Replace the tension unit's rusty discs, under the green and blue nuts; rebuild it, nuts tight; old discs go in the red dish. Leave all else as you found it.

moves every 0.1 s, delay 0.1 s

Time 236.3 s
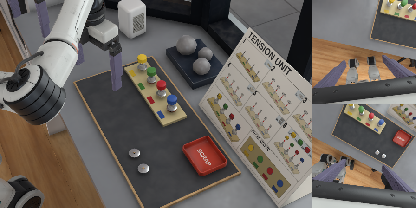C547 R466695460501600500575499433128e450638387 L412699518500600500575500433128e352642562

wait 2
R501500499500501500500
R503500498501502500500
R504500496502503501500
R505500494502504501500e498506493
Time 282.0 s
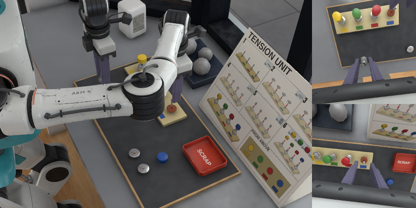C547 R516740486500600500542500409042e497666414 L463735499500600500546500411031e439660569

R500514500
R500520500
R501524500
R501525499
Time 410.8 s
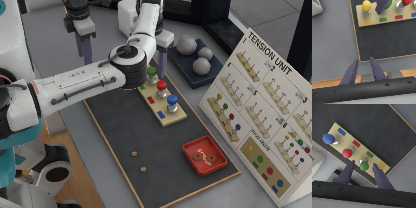C547 R501746517500600500406500533062e487672444 L447736521500600500546500411042e415661588

R500500500501443500500
R500500500501442500500
R500500500500443500500
R500500500500443500462
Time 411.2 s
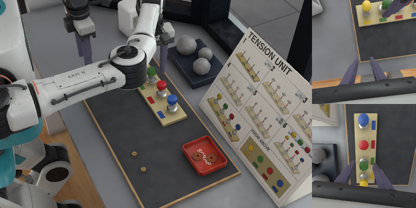C547 R501746517500600500415500448062e487672444 L447736521500600500546500411042e415661588

R500500501500443500500
R500500500501447500500
R500500500501467500500
R501500500500489500500
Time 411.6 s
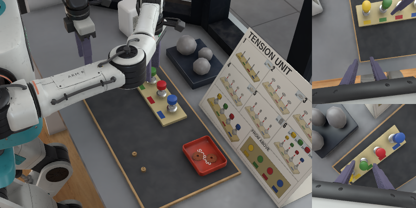C547 R500746517500600500473500404062e487673444 L447736521500600500546500411042e415661588

R500500500
hold
hold
R499500499500500500495
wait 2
R499500499499525500500
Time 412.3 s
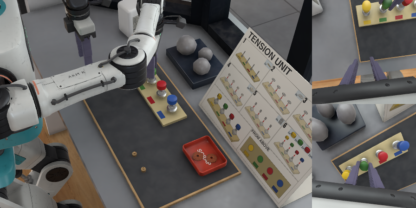C547 R501746517500600500483500402029e487673444 L447736521500600500546500411042e415661588

R499500499499549500500
R499500499499557500500
R499500500499558500500
R499500500499557501500
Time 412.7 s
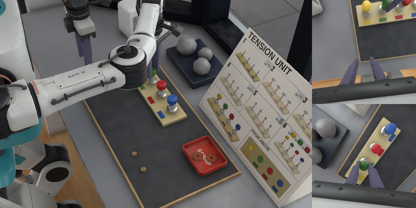C547 R501746517501600500423501436029e487672444 L447736521500600500546500411042e415661588

R500500500500557501500
R500500500500558500500
R500500500500558500500
R500500500500557500500
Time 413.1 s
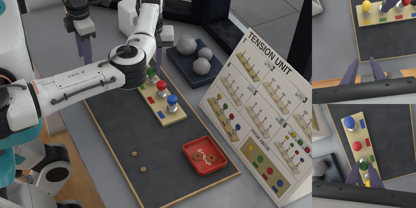C547 R500747517501600500402501519029e487672444 L447736521500600500546500411042e415661588

R500500500500557501500
R501500500500557501500
R501500500500557501500
R501500500499558500500
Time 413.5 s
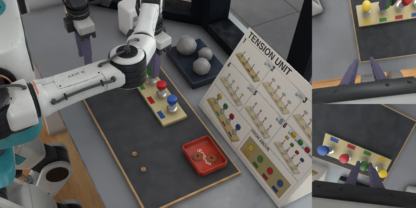C547 R500747517500600500452500588029e487672444 L447736521500600500546500411042e415661588

R501500499499558500500
R500500499500558500500
R500500499500558500500
R501500499499559500500
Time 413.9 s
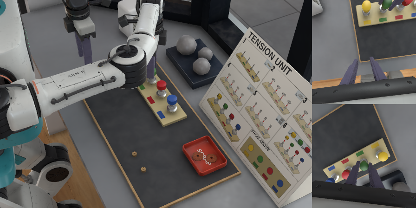C547 R500747517500600501536499593029e487672443 L447736521500600500546500411042e415661588

R501500499499559501500
R500500500499558501500
R500500500500554500500
R499500501500534500500
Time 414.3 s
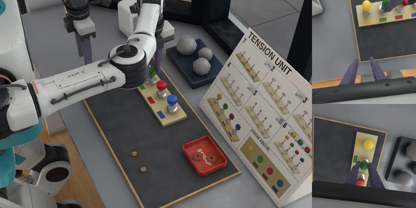C547 R501747517500600500595500531029e487672444 L447736521500600500546500411042e415661588

R500500500500512500500
hold
hold
R500500500500501500513
hold
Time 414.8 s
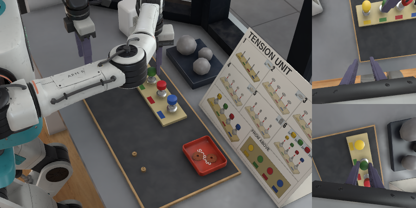C547 R501747517501600500599499513029e487672444 L447736521500600500546500411042e415661588

hold
hold
R500499500
R500496500
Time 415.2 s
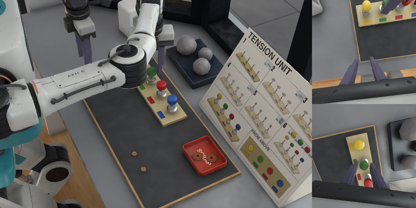C547 R501747517501600500599499512042e487672444 L447736521500600500546500411042e415661588

R500491500
R500487500
R500484500500499500540 L500498500
R499479498500493500540 L500488500e498492501
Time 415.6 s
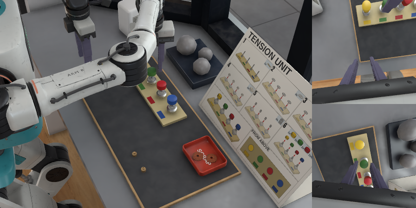C547 R501741517501600500599499512042e487669443 L447735521500600500546500411042e415661588

R497477493500487500540 L500477500e497485500
R492480480500485500540 L500472500
R487486466500484500540 L500474500500500500540
R484487458500484500540 L500485499500500500540
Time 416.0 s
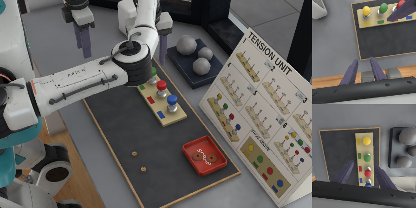C547 R497733509501600501594499534090e492664433 L447724521501600500546500411042e413655588

R481487454499484501537 L500495499500500501540
R481488453499485501500 L500500500500500501540
R482489455499485501500 L500501501500500500540
R485491463499484501500 L500501500500500500540
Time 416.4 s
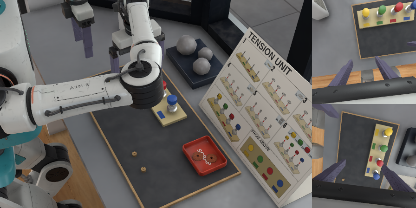C547 R489727488501600501583499555127e496660414 L447723521500600500546500411082e413655588

R489494474499485501500 L500500500500500500540
R495497487499491501500 L500500500500500500540
R499499496 L500500500500500500527
R500500500499500500500
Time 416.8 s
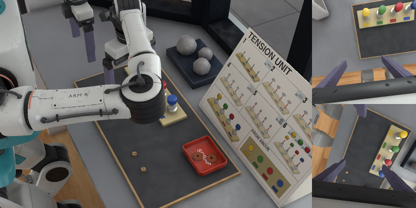C547 R486725481500600500574500567127e497660407 L447723521500600500546500411122e414655588

hold
hold
hold
hold
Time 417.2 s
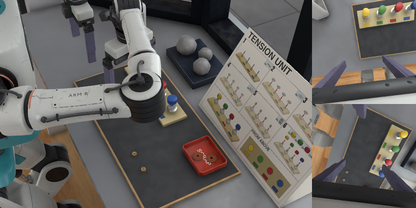C547 R486725481501600500575500567127e497660408 L447723520500600500546500411128e414655588

hold
hold
hold
hold
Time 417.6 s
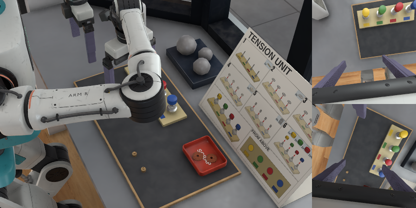C547 R486725482500600500575500567127e497660408 L447723520500600500546500411128e414655588

hold
hold
hold
hold
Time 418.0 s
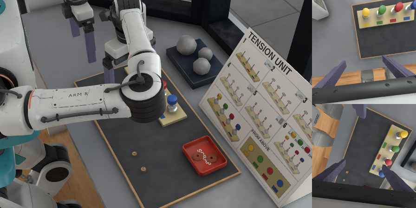C547 R486725482500600500575500567127e497660408 L447723520500600500546500411128e414655588

done
